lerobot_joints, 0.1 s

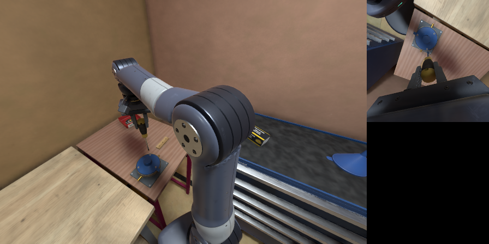R joints -17 18 68 0 93 -153, 464 123 256, 1 0 -100, 17 98 0, 31. Torso joints 476. Base. Camera 19 121 612, 71 -30 -64, -39 -92 0
{"j1.pos": -17.0, "j2.pos": 17.7, "j3.pos": 68.3, "j4.pos": -0.2, "j5.pos": 93.4, "j6.pos": -153.0, "grip.pos": 28, "t1.pos": 476.0, "forward.pos": 0.0, "left.pos": 0.0, "turn_left.pos": 0.0}

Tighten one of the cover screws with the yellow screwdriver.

{"j1.pos": -17.5, "j2.pos": 16.4, "j3.pos": 69.6, "j4.pos": -0.2, "j5.pos": 93.5, "j6.pos": -155.6, "grip.pos": 26, "t1.pos": 476.0, "forward.pos": 0.0, "left.pos": 0.0, "turn_left.pos": 0.0}
